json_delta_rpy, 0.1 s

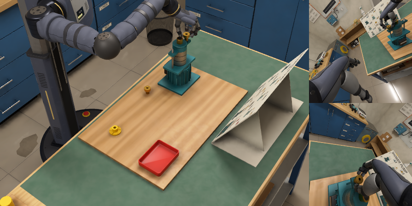R 579 17 236, -1 0 -100, 89 47 -1, 29, tips 15 25 124, 24 68 125, 6 69 125, -10 42 59, -22 40 53. L 392 328 331, 0 0 -100, -99 17 0, 96, tips 15 12 123, 21 -106 124, 4 -106 125, -13 -107 122, -28 -104 102. Base. Camera 907 -1399 1261, -23 68 -70, 96 29 -3

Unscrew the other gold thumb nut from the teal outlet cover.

{"right": {"position": {"x": -0.3, "y": -0.1, "z": 0.8}, "rotation": {"roll": 0.1, "pitch": 0.0, "yaw": -11.9}, "grip": 0.31}}
